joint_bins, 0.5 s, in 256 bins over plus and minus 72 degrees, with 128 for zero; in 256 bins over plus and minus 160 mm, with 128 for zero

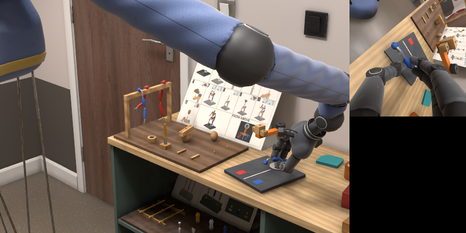R joints 14 68 -32 76 -57 25 47, 644 -615 105, 27 63 -73, 73 37 58, 9, tips 0 -15 177, 15 12 179, -15 21 178. Torso joints 921. Base. Camera -769 -1289 825, 75 56 -35, 60 -80 -1

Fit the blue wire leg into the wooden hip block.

103 125 156 137 137 125 198 0 128 128 128 128 128 128 128 128 128 128 128 128 128
